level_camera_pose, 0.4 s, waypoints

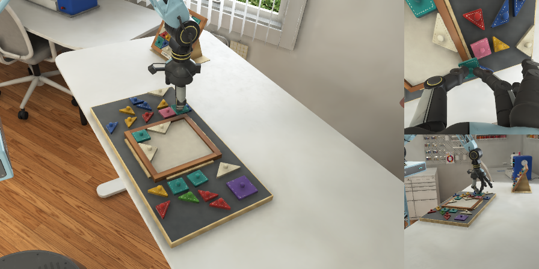R -22 722 1009, 0 100 7, -14 -7 99, 7, tips 0 -18 176, 30 112 167, 0 13 178, -30 112 167. Base. Camera 822, 5 65 76, 100 -8 0
R495680502500600507486493599007t500500500i500500500m500500500r500500500 B500500500

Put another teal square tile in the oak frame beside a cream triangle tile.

R497684490500600507486493599000t500502499m500496498
